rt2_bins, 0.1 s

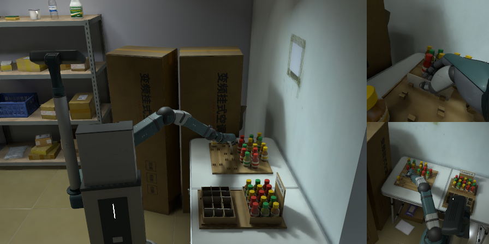R 429 -717 58, 55 -25 -80, -13 -97 21, 13, tips 15 33 124, 21 61 125, 4 61 126. Base. Camera -1396 -169 1063, 90 -12 -41, -14 -99 -2

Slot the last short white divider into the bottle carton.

0 128 128 127 128 128 128 221 128 128 128 128 128 128 128 128 128 128 128 128
